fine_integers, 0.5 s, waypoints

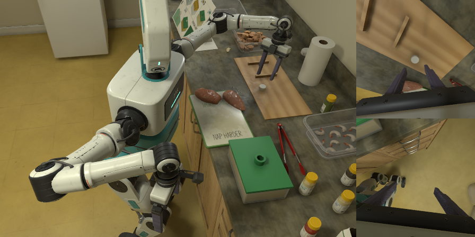R 269 -395 159, 0 0 -100, 0 -100 0, 128. L 446 473 104, -9 -25 -96, 94 -34 0, 60. Base. Camera 451 -846 1048, -23 66 -71, 94 34 2
26895,-39489,15930,-31410,-2,-8,12800,44551,47265,10437,24343,17028,-3242,5993,0,0,0

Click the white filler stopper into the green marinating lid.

26893,-39484,15931,-31408,0,-12,12800,44677,47177,5220,24469,17033,-3170,5993,-8,4,0
